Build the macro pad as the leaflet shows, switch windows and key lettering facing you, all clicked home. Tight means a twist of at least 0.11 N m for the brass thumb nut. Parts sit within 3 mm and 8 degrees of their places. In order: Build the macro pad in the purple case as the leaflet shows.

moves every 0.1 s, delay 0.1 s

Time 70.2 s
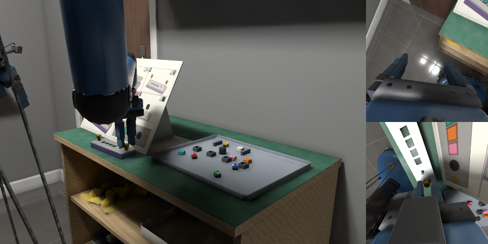C514 R459573464500600500566500575022e465523384 L364547499500588547587523456094e365526397

R500500500500444500500
R500500500500444500500
R500499500501444500500
R500500500501445500500
R500500500500445500500
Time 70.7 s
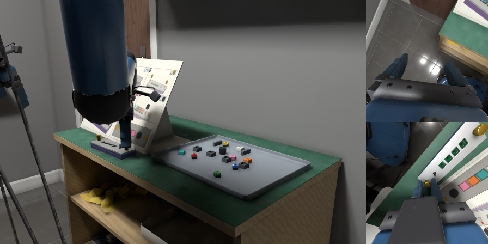C514 R459573463500600500466500594022e465523384 L364547499500588547587523456094e365526397

R500500500500444500500
R500499500500447500500
R500500500500453500500
R500500500500467500478
R500500500500485500500
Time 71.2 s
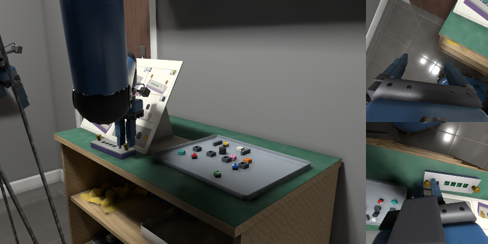C514 R458573464500600500404500526022e465523384 L364547499500588547587523456094e365526397

hold
hold
R500499499500500500500
hold
hold
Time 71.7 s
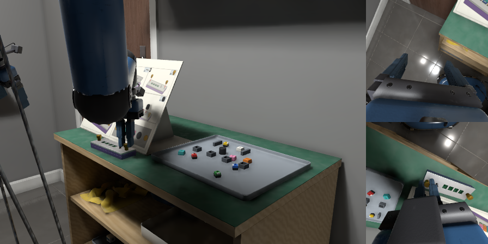C514 R458573464500600500402500519014e465523384 L364548499500588547587523456094e365526397

hold
R500499500500510500500
R500499500500528500500
R500499500500543500500
R500499500500551500500
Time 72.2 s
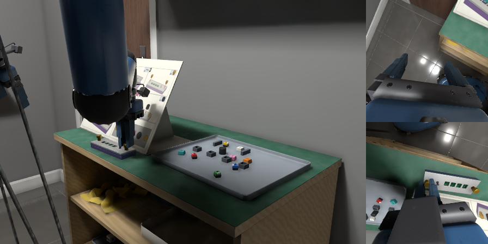C514 R459573464500600500416500554014e465523384 L364547499500588547587524456094e365526397

R500499500500555500500
R500499500500556500500
R500499500500555500500
R500499500500555500500
R499499500500556500500
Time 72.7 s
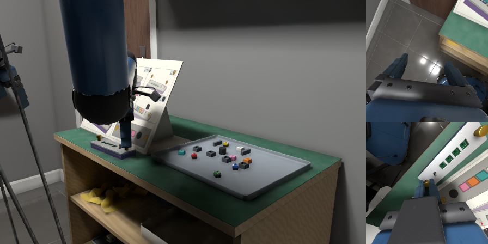C514 R459573463500600500505500600014e465523384 L364547499500588547587524456094e365526397

R499499500500556500500
R500499500500556500500
R500499501500556500500
R500499501500556500500
R499499500500556500500
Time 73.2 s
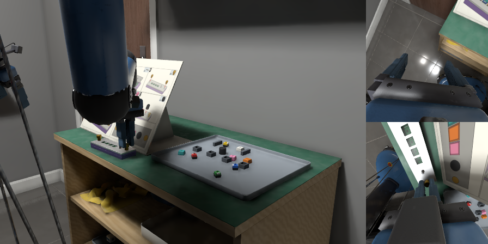C514 R459573463500600500590500544014e465523384 L364547499500588547587524456094e365526397

R499499500500556500500
R500499500500556500500
R500499500500556500500
R500499500500555500500
R500499500500555500500
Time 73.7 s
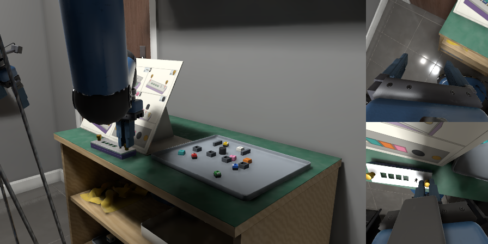C514 R458573463500600500582500443014e465523384 L364547499500588547587523456094e365526397

R500499500500556500500
R500499500500556500500
R500499500500556500500
R500499500500556500500
R500499499500556500500
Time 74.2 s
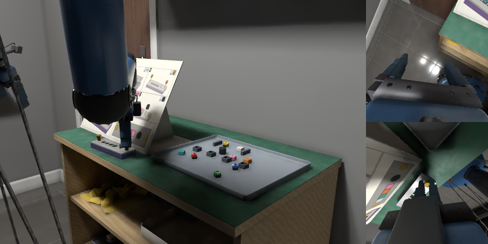C514 R458573464500600500490500400014e465523384 L364547499500588547587523456094e365526397

R500499499500556500500
R500499499500556500500
R500499499500553500500
R500499499500547500500
R500499499500533500500
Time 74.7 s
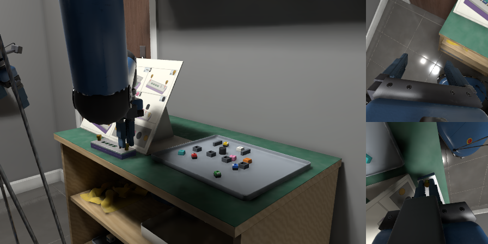C514 R458573464500600500411500455014e465523384 L364547499500588547587523456094e365526397

R500499500500515500500
hold
hold
R500499500500500500510
R500499500500500500508
hold
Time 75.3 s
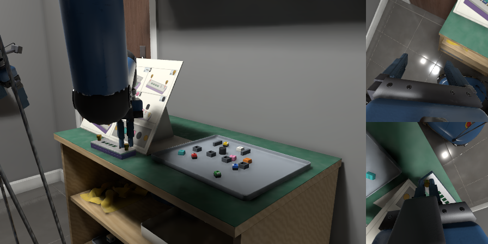C514 R458573464500600500405500467015e465523384 L364547499500588547587523456094e365526397

hold
R500500499500497500500
R500500499500481500500
R500500500500464500500
R500499500500453500500
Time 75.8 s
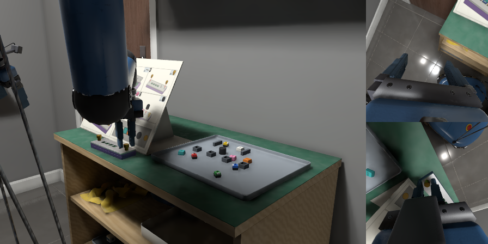C514 R458573463500600500414500449022e465523384 L364547499500588547587523456094e365526397

R500499500500447500500
R500500500500444500500
R500500500500444500500
R500500500500444500500
R500500500500444500500
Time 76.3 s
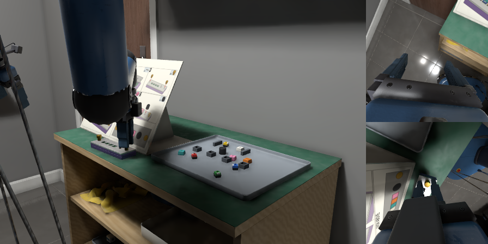C514 R458573464500600500498500400022e465523384 L364547499500588547587523456094e365526397

R500500500500444500500
R500499500500445500500
R500499499500445500500
R500500499500444500500
R500500500500444500500
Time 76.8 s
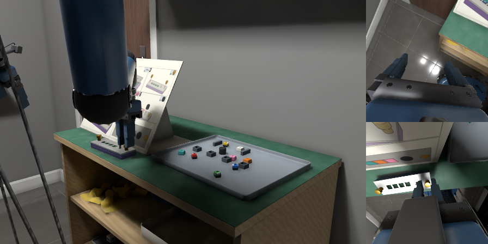C514 R458573463500600500586500449022e465523384 L364547499500588547587523456094e365526397

R500500500500444500500
R500500500500444500500
R500500500500444500500
R500500500500444500500
R500500500500445500500
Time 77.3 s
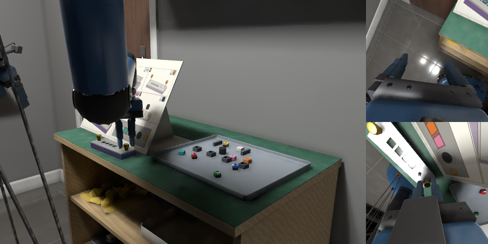C514 R458573464500600500586500551022e465523384 L364547499500588547587523456094e365526397

R500499500500445500500
R500499500500444500500
R500500500500444500500
R500500499500444500500
R500500499501444500500
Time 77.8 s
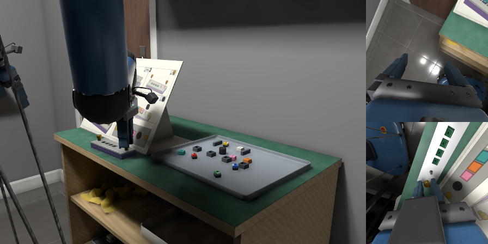C514 R458573464500600500497500600022e465523385 L364547499500588547587523456094e365526397

R500500500501444500500
R500499500500445500500
R500499500500445500500
R500500500500450500500
R500500500500458500478
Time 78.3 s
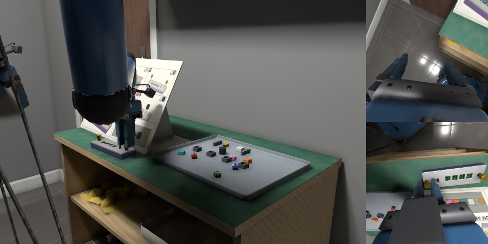C514 R458573463500600500412500548022e465523384 L364547499500588547587523456094e365526397

R500500500500475500500
hold
hold
hold
hold
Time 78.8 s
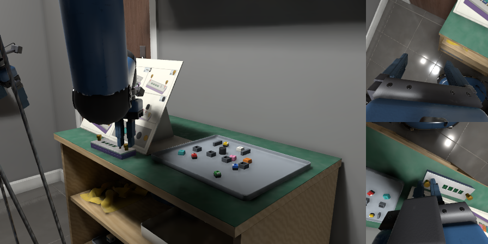C514 R458573463500600500402500519015e465523384 L364547499500588547587524456094e365526397

R500499500500503500500
R500499500500519500500
R500499500500537500500
R500499500500548500500
R500499500500553500500
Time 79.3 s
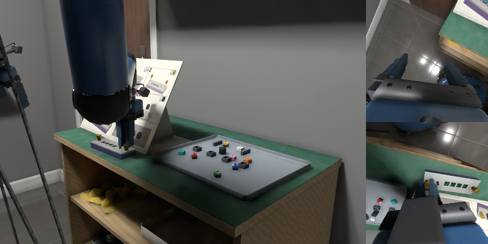C514 R459573463500600500416500555014e465523384 L364547499500588547587523456094e365526397

R500499500500555500500
R500499500500555500500
R500499500500556500500
R500499500500556500500
R500499500500556500500
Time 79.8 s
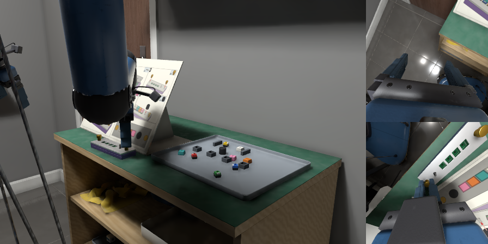C514 R459573463500600500506500600014e465523384 L364547499500588547587524456094e365526397

R500499500500556500500
R500499500500556500500
R500499500500556500500
R500499500500556500500
R500499500500556500500
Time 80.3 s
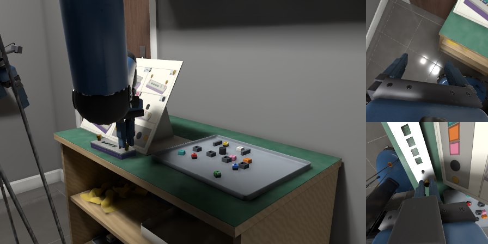C514 R459573463500600500590500543014e465523384 L364547499500588547587524456094e365526397

R500499500500555500500
R500499500500555500500
R500499500500556500500
R500499500500556500500
R500499500500556500500
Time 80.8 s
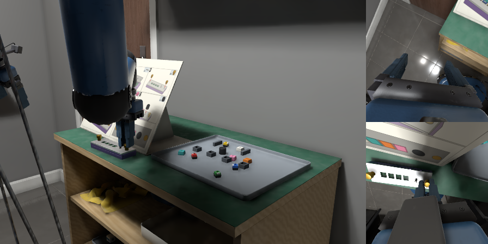C514 R459573463500600500582500443014e465523384 L364547499500588547587523456094e365526397

R500499500500556500500
R500499500500556500500
R500499500500556500500
R500499500500555500500
R500499500500556500500
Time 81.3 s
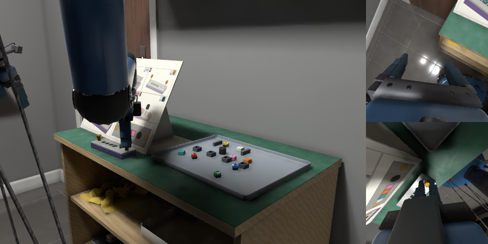C514 R459573464500600500490500401014e465523384 L364547499500588547587523456094e365526397

R500499500500556500500
R500499499500555500500
R500499499500550500500
R500499500500541500500
R500499500500524500500
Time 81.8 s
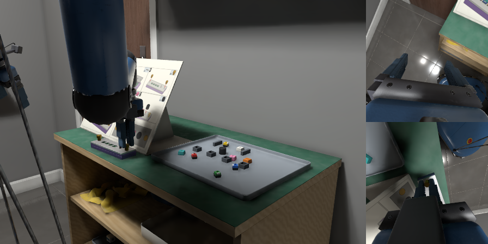C514 R459573464500600500411500454014e465523384 L364547499500588547587523456094e365526397

R500499500500509500500
hold
hold
R500499499500499500510
R500499499500499500508
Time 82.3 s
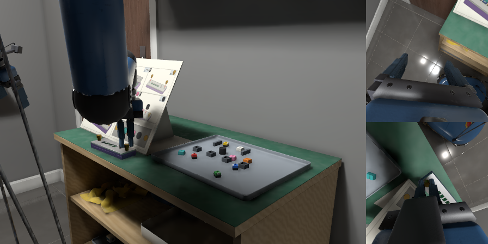C514 R459573464500600500405500468014e465523384 L364547499500588547587523456094e365526397

hold
hold
hold
hold
R500500500500497500500
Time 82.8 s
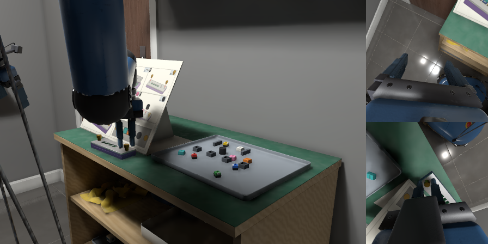C514 R459573463500600500406500467022e465523384 L364547499500588547587524456094e365526397

R500500500500482500500
R500500500500464500500
R500499500500452500500
R500499500500446500500
R500500500500444500500
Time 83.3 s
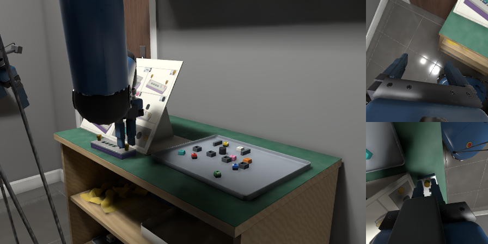C514 R459573463500600500439500421022e465523384 L364547499500588547587523456094e365526397

R500500500500444500500
R500500500500445500500
R500500500500445500500
R500500500500444500500
R500499500500444500500
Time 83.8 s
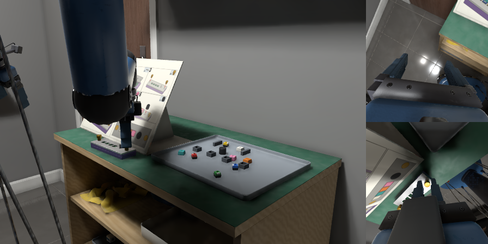C514 R459573464500600500539500408022e465523384 L364547499500588547587523456094e365526397

R500499500500444500500
R500500500500444500500
R500500500500444500500
R500500500500445500500
R500500500500445500500
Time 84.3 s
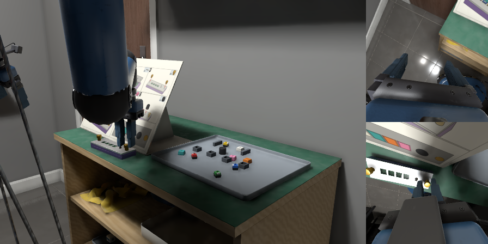C514 R459573464500600500599500490022e465523384 L364547499500588547587523456094e365526397

R500500499500444499500
R500499499500444499500
R500499500500444500500
R500500500500444500500
R500500500500444500500
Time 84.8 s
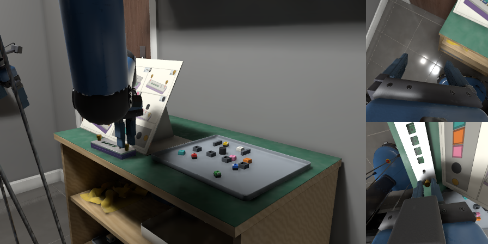C514 R459573464500600500557500582022e465523384 L364547499500588547587523456094e365526397

R500500500500444500500
R500500500500445500500
R500500500500445500500
R500499500500444500500
R500499500500444500500
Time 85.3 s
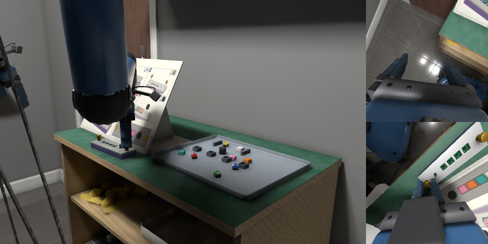C514 R459573464500600500457500590022e465523384 L364547499500588547587523456094e365526397

R500500500500445500500
R500500500500450500500
R500500500500458500478
R500500500500475500500
hold
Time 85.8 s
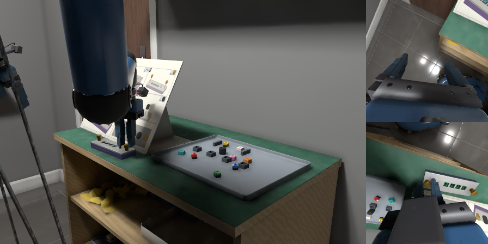C514 R459573464500600500402500522022e465523384 L364547499500588547587523456094e365526397

hold
hold
hold
R500499499500503500500
R500499499500519500500
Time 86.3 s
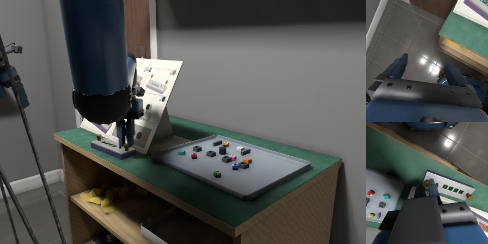C514 R459573464500600500402500521014e465523384 L364547499500588547587523456094e365526397

R500499500500537500500
R500499500500548500500
R499499500500553500500
R499499500500555500500
R500499500500556500500
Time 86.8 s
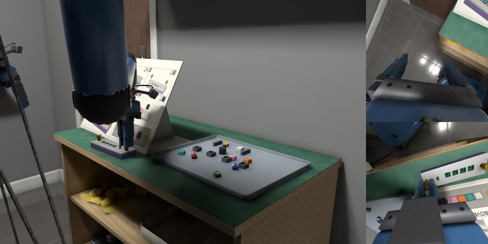C514 R459573463500600500454500589014e465523384 L364547499500588547587524456094e365526397

R500499500500556500500
R500499500500556500500
R499499500500556500500
R499499500500555500500
R500499501500555500500
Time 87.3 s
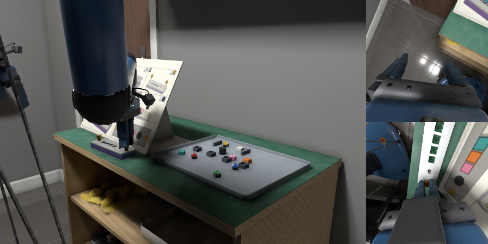C514 R459573463500600500555500583014e465523384 L364547499500588547587524456094e365526397

R500499501500556500500
R499499501500556500500
R499499500500556500500
R499499500500556500500
R500499500500556500500
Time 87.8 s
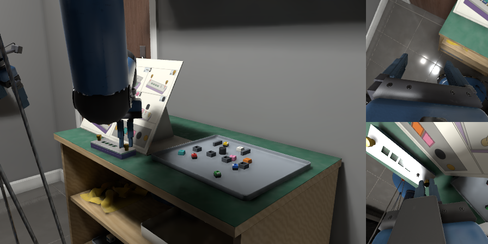C514 R458573463500600500600500492014e465523384 L364547499500588547587524456094e365526397

R500499500500556500500
R500499500500556500500
R500499500500556500500
R500499500500556500500
R500499500500556500500
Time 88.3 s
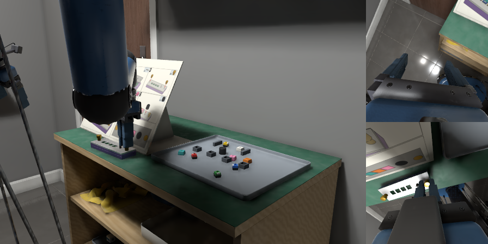C514 R458573464500600500541500409014e465523384 L364547499500588547587523456094e365526397

R500499500500555500500
R500499499500555500500
R500499499500556500500
R500499499500556500500
R500499499500555500500
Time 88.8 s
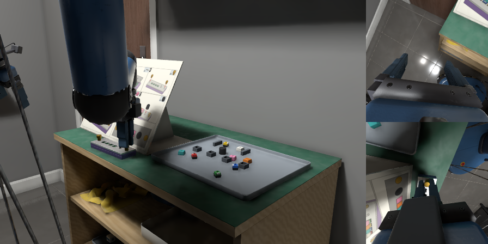C514 R458573464499600500441500419014e465523384 L364548499500588547587523456094e365526397

R500499499500550500500
R500499500500542500500
R500499500499525500500
hold
R500499500500501500500
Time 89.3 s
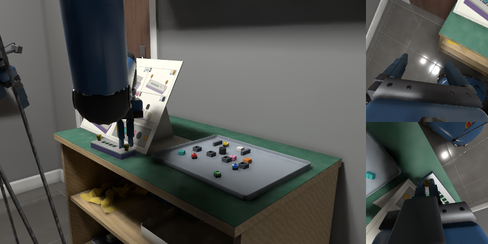C514 R458573464500600500405500468014e465523384 L364547499500588547587523456094e365526397

hold
hold
R500499499500500500510
R500499499500500500508
hold
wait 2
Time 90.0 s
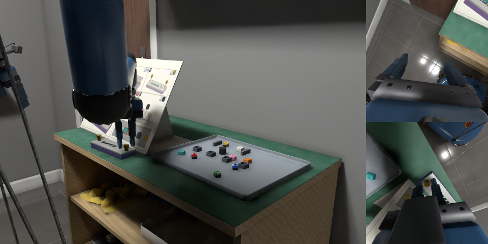C514 R458573463500600500405500468022e465523384 L364547499500588547587523456094e365526397

hold
R500500500500489500500
R500500500500471500500
R500499500500456500500
R500499500500447500500
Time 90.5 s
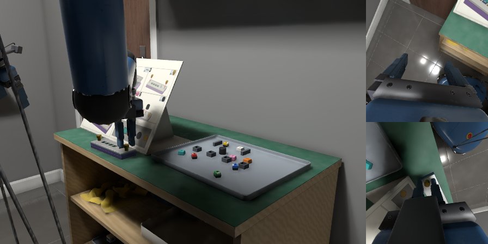C514 R458573463500600500425500434022e465523384 L364547499500588547587523456094e365526397

R500500500500443500500
R500500500500443500500
R500500500500443500500
R500500500500442500500
R500500500500442500500
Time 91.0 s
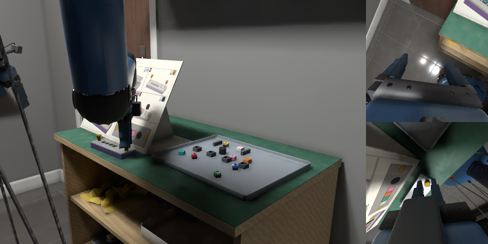C514 R458573464500600500524500403022e465523384 L364547499500588547587523456094e365526397

R500499500500443500500
R500499500500443500500
R500500500500442500500
R500500500500442500500
R500500499500442500500
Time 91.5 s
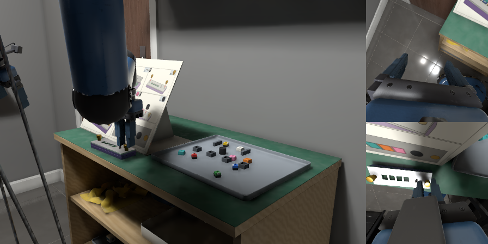C514 R458573464500600500597500477022e465523384 L364547499500588547587523456094e365526397

R500500499500443500500
R500500500500443500500
R500499500500442500500
R500499500500442500500
R500500500500446500500
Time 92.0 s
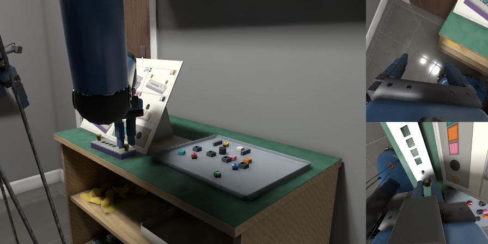C514 R458573463500600500565500576022e465523384 L364547499500588547587523456094e365526397

R500500500500452499500
R500500500500465499478
R500500500500484500500
hold
R500499500500500500500
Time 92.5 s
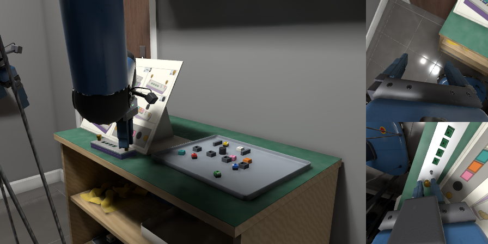C514 R458573464500600500519500598020e465523384 L364547499500588547587523456094e365526397

hold
hold
R500499500500510500500
R500500500500529500500
R500500500500544500500
